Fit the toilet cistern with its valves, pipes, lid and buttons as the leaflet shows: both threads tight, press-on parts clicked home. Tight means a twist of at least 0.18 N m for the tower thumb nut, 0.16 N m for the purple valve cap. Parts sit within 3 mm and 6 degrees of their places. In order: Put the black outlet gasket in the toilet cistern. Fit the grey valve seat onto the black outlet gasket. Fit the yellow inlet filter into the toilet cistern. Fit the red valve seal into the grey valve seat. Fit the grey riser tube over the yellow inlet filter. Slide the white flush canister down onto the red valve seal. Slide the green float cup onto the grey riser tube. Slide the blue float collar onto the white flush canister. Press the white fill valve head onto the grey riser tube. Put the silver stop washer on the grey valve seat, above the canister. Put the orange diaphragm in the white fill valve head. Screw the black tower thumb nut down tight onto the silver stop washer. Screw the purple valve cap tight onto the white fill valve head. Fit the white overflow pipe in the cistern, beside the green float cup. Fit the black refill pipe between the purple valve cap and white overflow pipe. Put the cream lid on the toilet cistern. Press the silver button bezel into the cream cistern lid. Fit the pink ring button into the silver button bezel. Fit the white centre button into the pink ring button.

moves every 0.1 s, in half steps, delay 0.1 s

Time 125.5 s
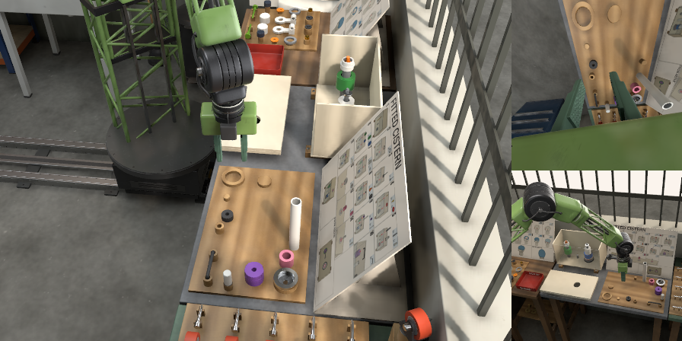C545 R476714464500600500600500502042e446573544

R490602485498498501500
R498598496498498501500
R500588500
R500570500
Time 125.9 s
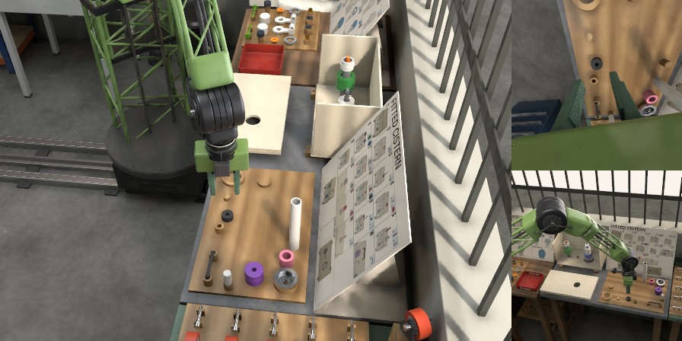C545 R473735459500600500600500505042e446588535

R501548502
R500524500
R500508500
hold
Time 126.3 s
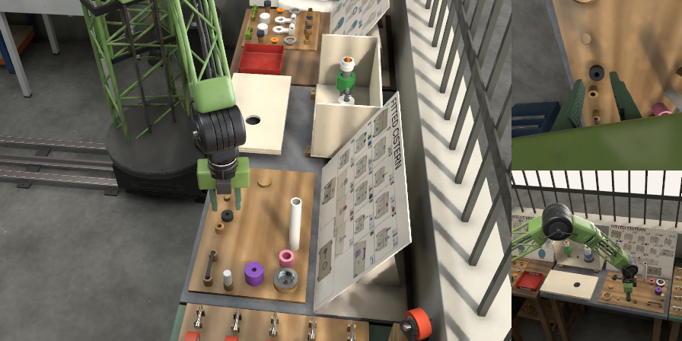C545 R473746459500600500600500505042e448596531

hold
R500520500
R501542502
R501546502
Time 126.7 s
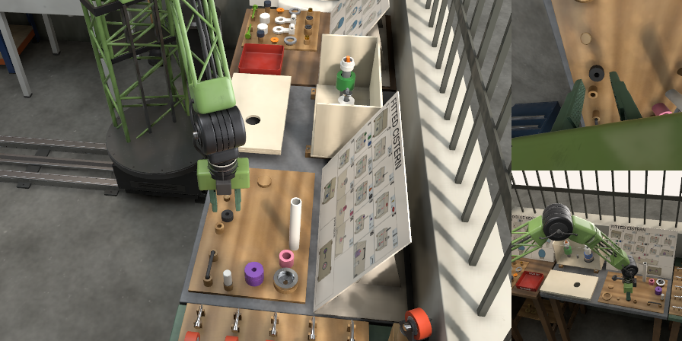C545 R473747459500600500600500505042e448597531

R500534500
R499516498
hold
hold
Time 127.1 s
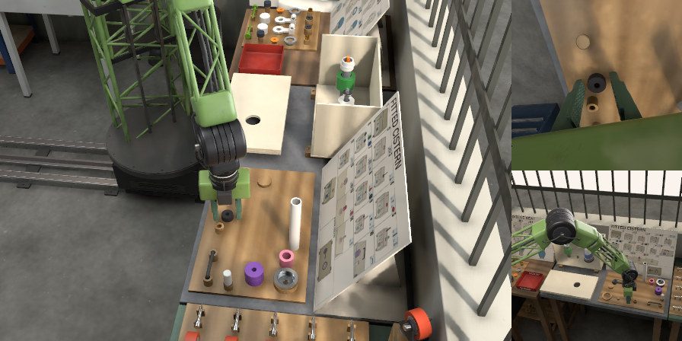C545 R473755459500600500600500505042e448602529

R501500502500500500477
hold
hold
hold
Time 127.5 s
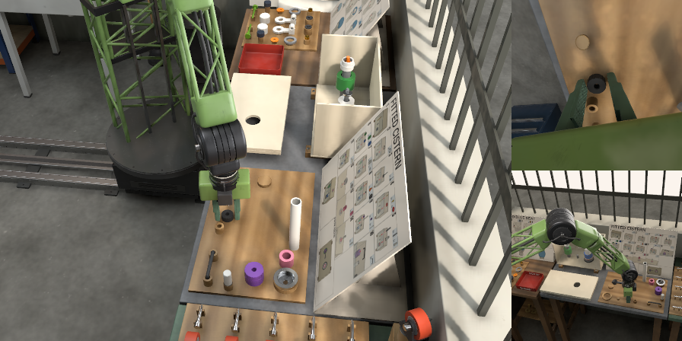C545 R473755460500600500600500505029e449602529

hold
hold
R500500500500500500492
hold
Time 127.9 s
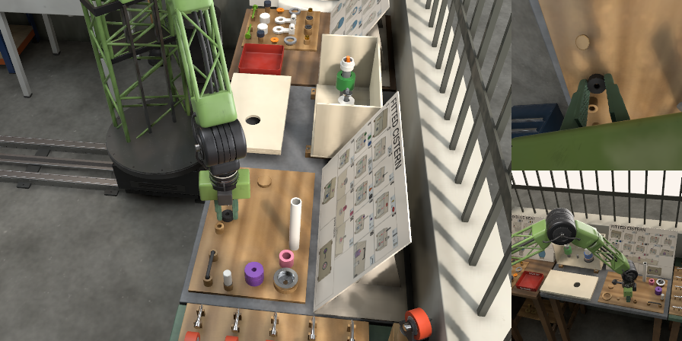C545 R473755460500600500600500505026e449602529

hold
R500474500
R500446500
R500418500
R500408500
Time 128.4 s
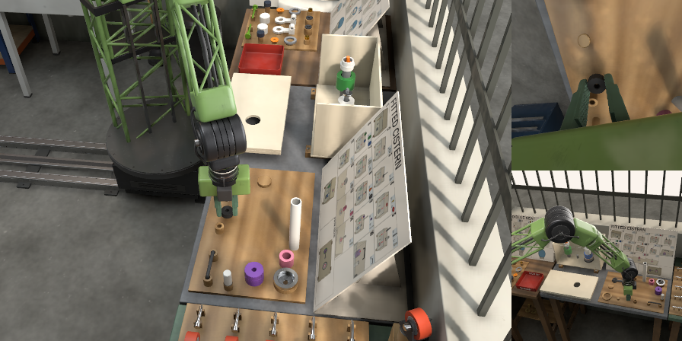C545 R473749460500600500600500505026e448598531

R501398502
R505396504
R518404518500498500500
R534414534500494500500
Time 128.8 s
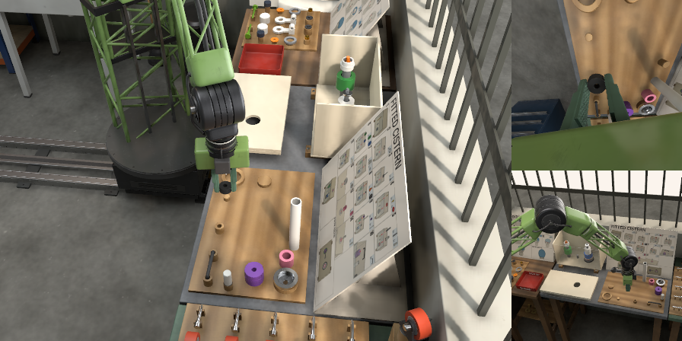C545 R473728460500600500600500505026e446583537

R551430550500492500500
R561448560502492499500
R570466569502492499500
R574474572500490500500
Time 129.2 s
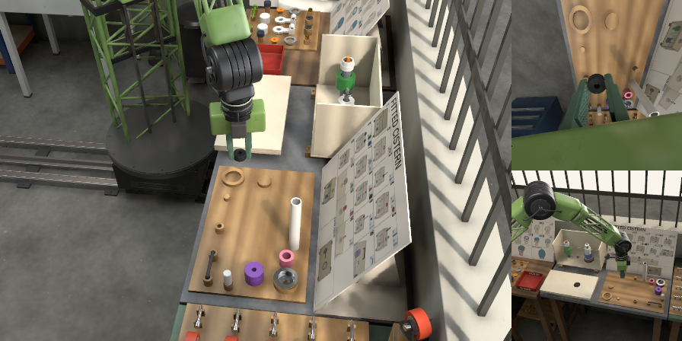C545 R484712470500600500599500511026e451570548

R577482573501490502500
R577486573501490502500
R575490574502490499500
R575488574502490499500
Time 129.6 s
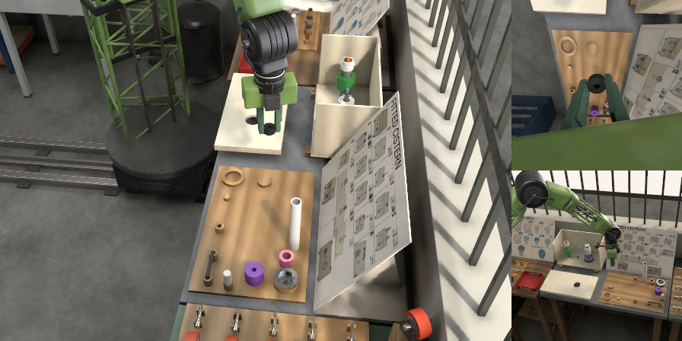C545 R500708486500600500598501518026e461563558

R574486572500488500500
R577488573500488500500
R576488575500490500500
R577486573502490499500
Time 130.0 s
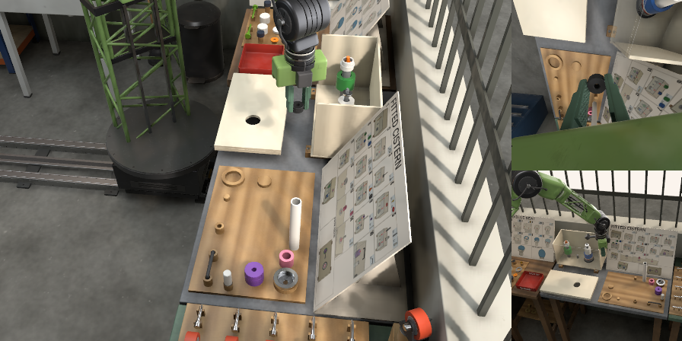C545 R517705502500600500597500526026e472559568

R575486574502490499500
R575488574500490500500
R575494574500490500500
R573500570500492500500
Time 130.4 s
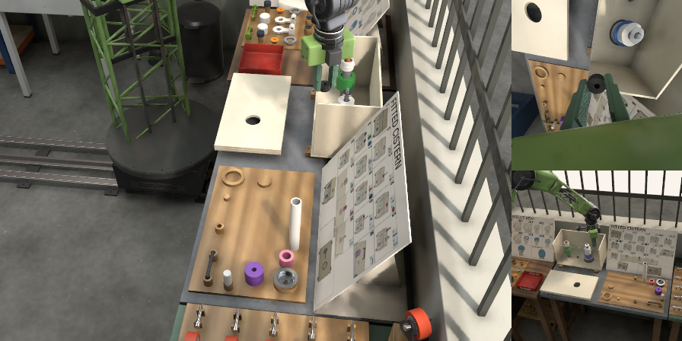C545 R533703518500600500594500533026e482555579

R560518559502494499500
R547534546502494499500
R527542526
R513538511
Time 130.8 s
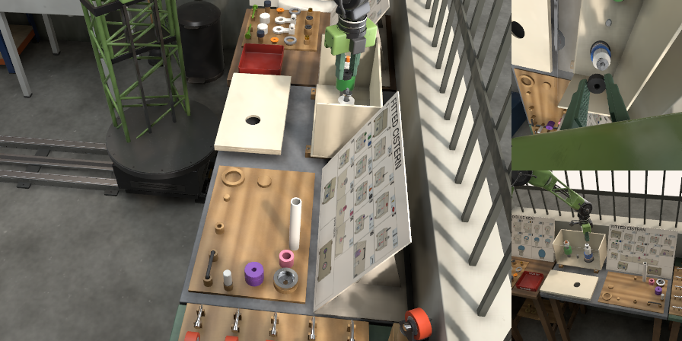C545 R547706531500600500592500538026e491557585

R504522503
hold
hold
hold
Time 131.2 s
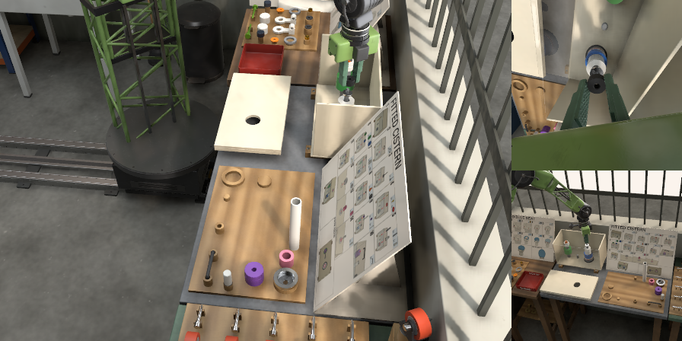C545 R548711532500600500592500539026e494561585

R499512498
R498522501
R500524500
R500516500
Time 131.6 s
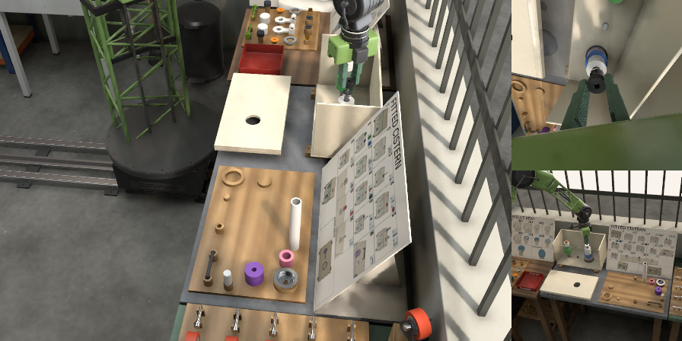C545 R548714532500600501592500539026e495562584

R500514500
R500514500
R500512500
hold
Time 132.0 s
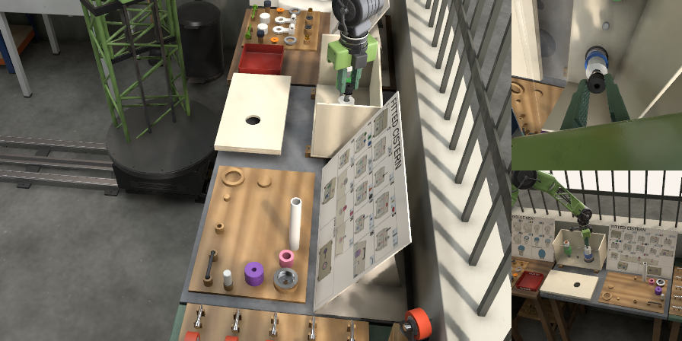C545 R548717532500600500592500539026e496564583

hold
hold
R500506500500534500500
R500506500500568500500
R500506500500582500500
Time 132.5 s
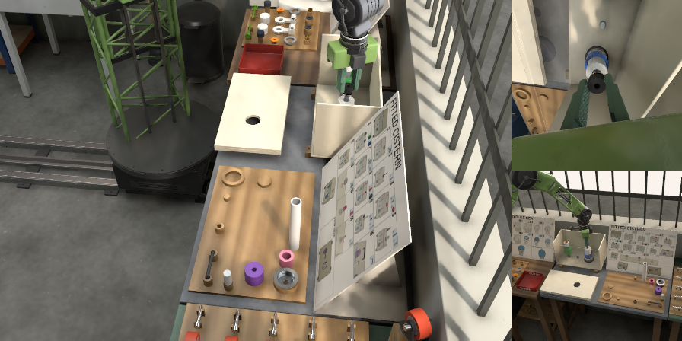C545 R548717532500600500597500523026e496564583

R500506500500582500500
R500506500500582500500
R500504500500584500500
R500504500500584500500
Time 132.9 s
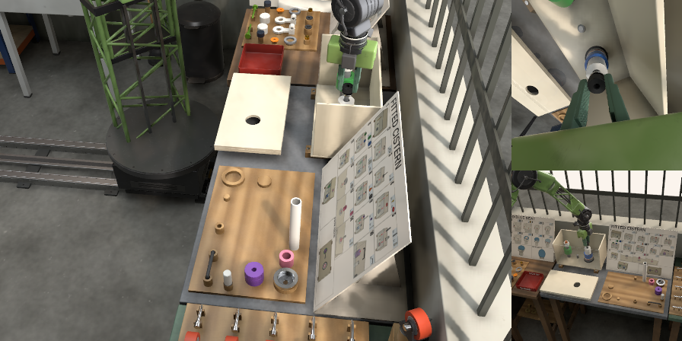C545 R548717532501600500593499462026e496564583

R500504500501584502500
R500504500501584502500
R500504500500584500500
R500504500500584500500
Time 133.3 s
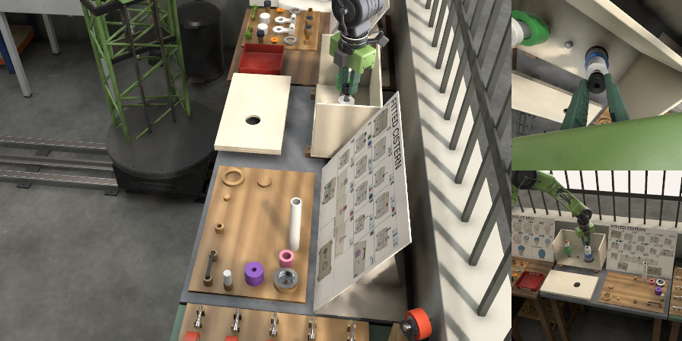C545 R548717532500600500553500415026e496564583

R500504500501584502500
R501504502500584500500
R501504502500582500500
R501504502500582500500
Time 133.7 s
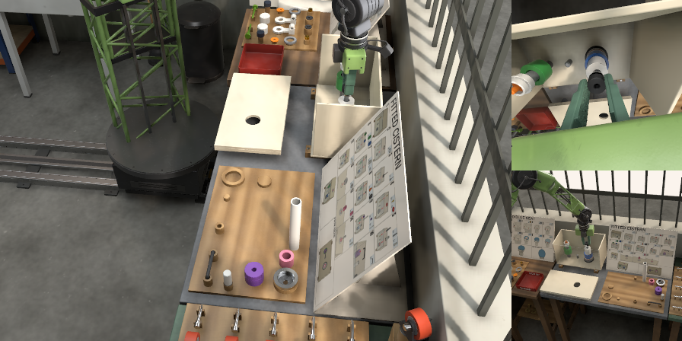C545 R548717532500600500494500400026e496564583

R500504500500584500500
R500504500502584499500
R501504502500584500500
R501504502500584500500
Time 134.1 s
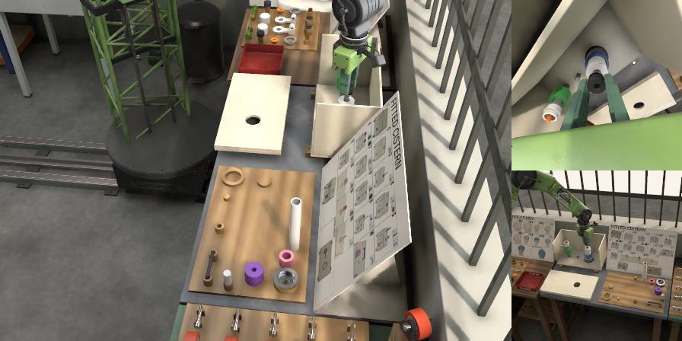C545 R548717532500600500437500422026e496564583

R501504502502584499500
R501504502500584500500
R501504502500584500500
R501504502502582499500
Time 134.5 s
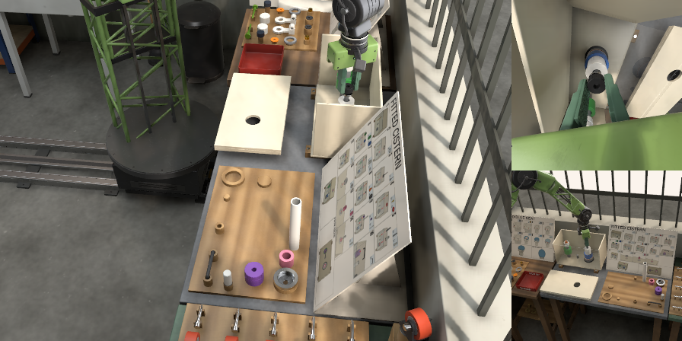C545 R548717532500600500403500474025e496564583

R501502502500582500500
R501502502500584500500
R501502502500584500500
R501502502500584500500
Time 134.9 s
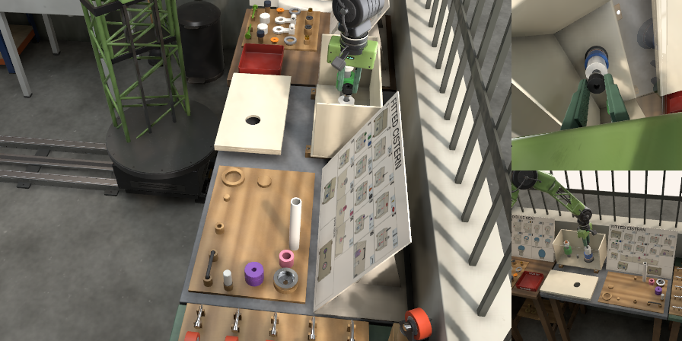C545 R548717532500600500406500535025e496564583

R501502502499584498500
R501502502499584498500
R501502502500582500500
R501502502502582499500
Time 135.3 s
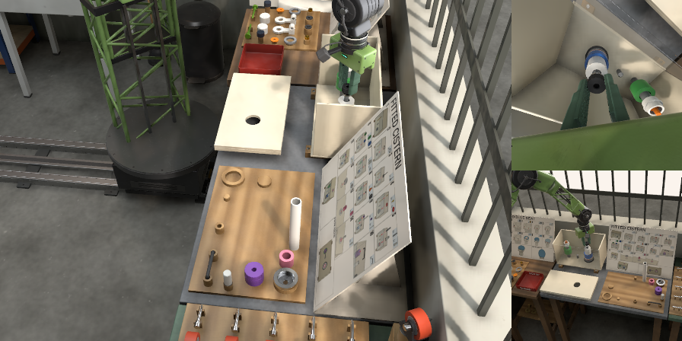C545 R548717532500600500444500583025e496564583

R501502502502584499504
R501502502500584500500
R501502502500582500500
R501502502500582500500
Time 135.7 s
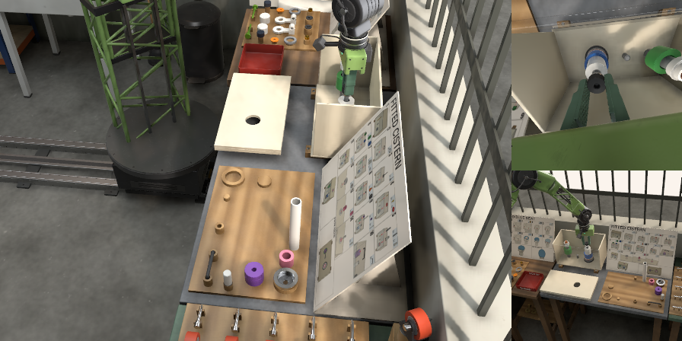C545 R548717532500600500503500600025e496564583

R498502501500582500500
R499502503500562500500
R499502503500528500500
hold
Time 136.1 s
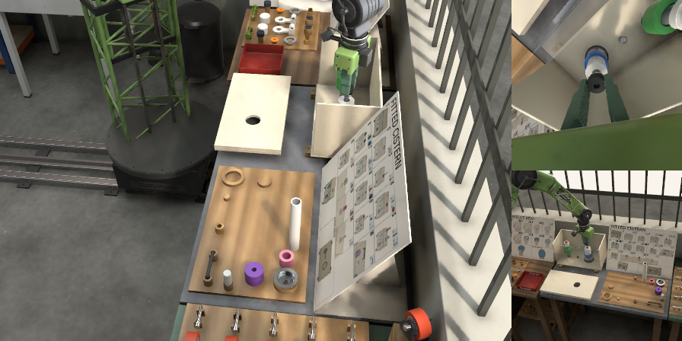C545 R548717532500600500551500586025e496564583

hold
R499502503500500500512
hold
R500500500
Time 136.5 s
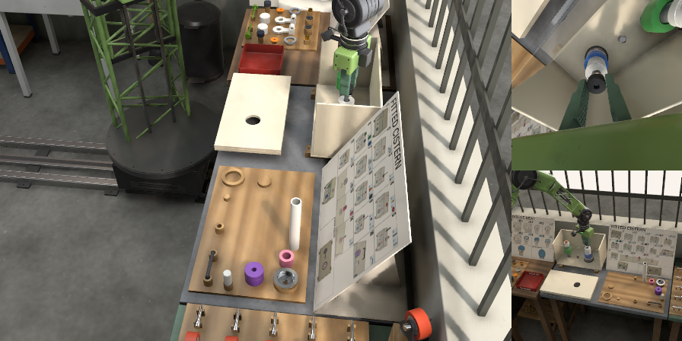C545 R548718532500600500552500585033e496564583

hold
R500500500500492500500
R500500500500462500500
R500500500500432500500
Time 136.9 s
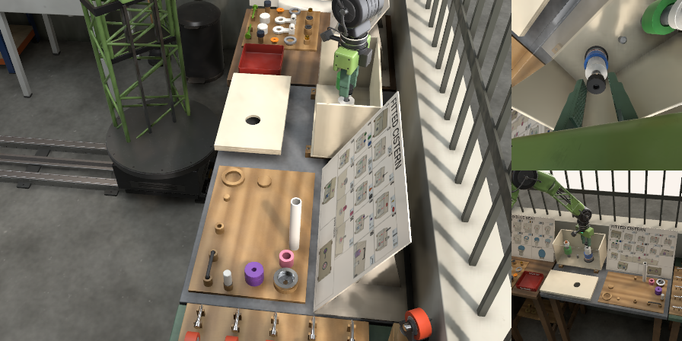C545 R548717532500600500547500588037e496564583

R500500500500420500500
R500500500500418500500
R500500500500416500500
R500500500500416500500
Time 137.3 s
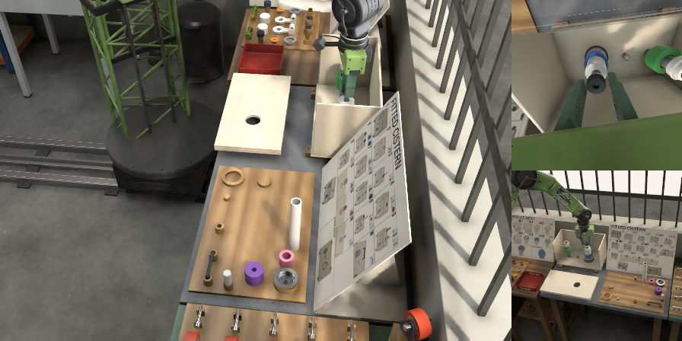C545 R548717532500600500488500599037e496564583

R500500500500418500500
R500500500500418500500
R500500500500418500500
R500500500500418500500
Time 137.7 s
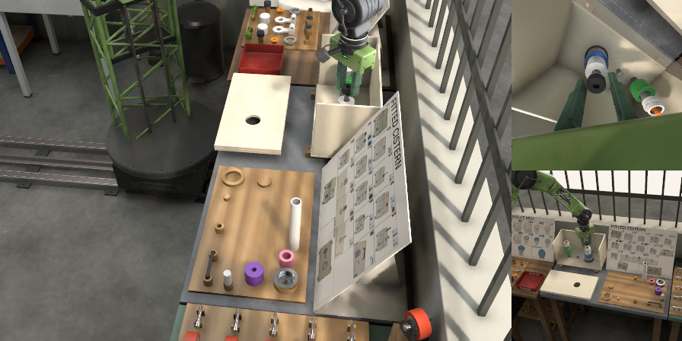C545 R548717532500600500432500574037e496564583

R500500500500418500500
R500500500500416500500
R500500500500416500500
R500500500500418500500
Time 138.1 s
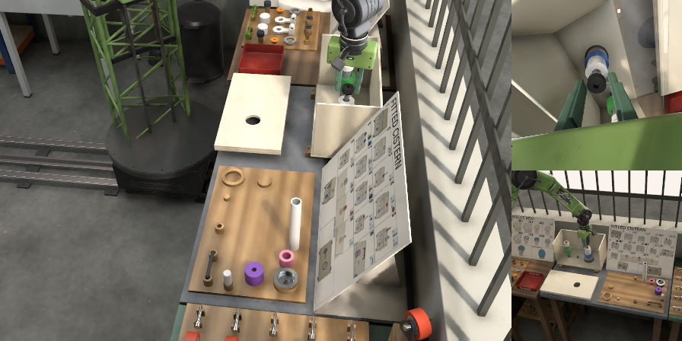C545 R548717532500600500402500520037e496564583

R500500500500418500500
R500500500500418500500
R500500500500418500500
R500500500500418500500
